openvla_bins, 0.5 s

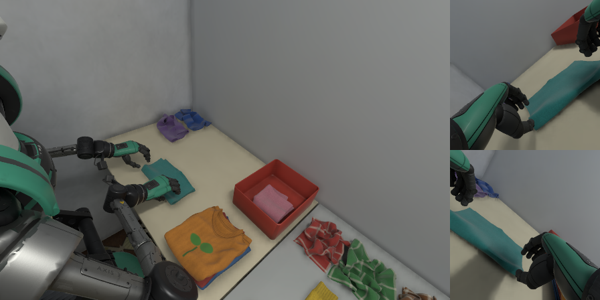R -216 161 804, 19 54 82, 64 -70 32, 32, tips 15 24 124, 21 70 125, 4 71 125, -13 71 122, -27 73 110. L -352 53 917, 24 58 77, -78 59 -20, 30, tips 15 -24 124, 21 -69 125, 4 -69 125, -12 -69 121, -27 -72 109. Base. Camera 707, 8 -77 -63

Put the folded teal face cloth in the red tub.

127 116 122 121 110 122 97 128 127 128 128 130 128 128 129 128 128 129 128 128 129 128 127 114 122 121 122 134 81 128 128 128 128 128 128 128 128 128 128 127 128 128 128 128 128 128 128
